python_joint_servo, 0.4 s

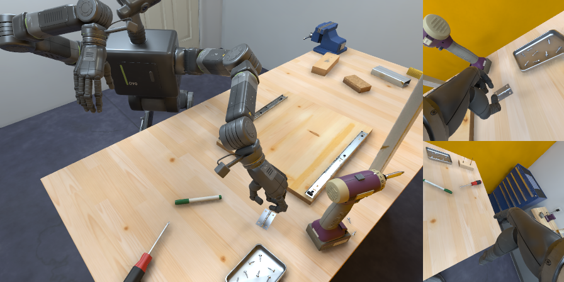R joints 140 16 -82 93 -90 98 -103, 487 12 231, 0 0 -100, 100 0 0, 96, tips 15 -12 123, 21 106 124, 4 106 125, -13 107 122, -28 104 102. L joints -47 144 42 54 89 -68 75, 698 482 46, 1 3 -100, -50 -86 -3, 8, tips 17 -31 106, 18 -63 107, 6 -43 74, -10 -40 66, -21 -39 59. Torso joints 136. Camera 1147 364 674, -74 -5 -67, -7 100 1
right.servo_j([2.450, 0.271, -1.434, 1.617, -1.572, 1.706, -1.797])
right.gripper.move(0.096)
right.move_thumb(0.015, -0.012, 0.123)
right.move_index(0.021, 0.106, 0.124)
right.move_middle(0.004, 0.106, 0.125)
right.move_ring(-0.013, 0.107, 0.122)
right.move_little(-0.028, 0.104, 0.102)
left.servo_j([-0.820, 2.519, 0.724, 0.934, 1.558, -1.189, 1.307])
left.gripper.move(0.008)
left.move_thumb(0.017, -0.031, 0.106)
left.move_index(0.018, -0.063, 0.107)
left.move_middle(0.006, -0.043, 0.074)
left.move_ring(-0.010, -0.040, 0.066)
left.move_little(-0.021, -0.039, 0.059)
torso.move(0.136)

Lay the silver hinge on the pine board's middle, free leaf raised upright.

right.servo_j([2.450, 0.272, -1.433, 1.618, -1.571, 1.706, -1.796])
left.servo_j([-0.897, 2.543, 0.726, 0.879, 1.556, -1.142, 1.330])
left.gripper.move(0.009)
left.move_thumb(0.017, -0.030, 0.106)
left.move_index(0.017, -0.064, 0.108)
left.move_little(-0.021, -0.039, 0.060)
